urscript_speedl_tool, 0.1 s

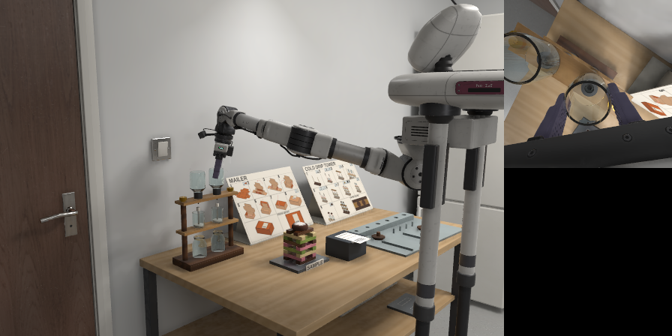R -136 314 1717, -21 98 0, 0 0 100, 55. Base. Camera 1419, 0 17 99, 100 1 0

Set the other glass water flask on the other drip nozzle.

speedl(in_tool([0.000, 0.000, 0.000, -0.01, 0.02, 0.00]), a=5)
rq_move(94)
set_base([0.000, 0.000, 0.00])
